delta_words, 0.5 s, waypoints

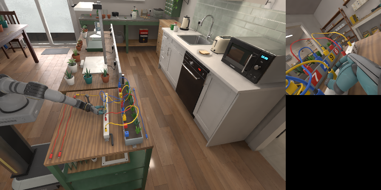R -223 745 734, 91 16 38, 38 3 -93, 1, tips 18 29 90, 15 47 92, 5 37 53. Base. Camera 1595, 4 63 78, 100 -6 0

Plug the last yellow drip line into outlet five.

R left 2 down 16 away 2 tipaway 0 close 1t501522485i506478481m500500500 B500500500
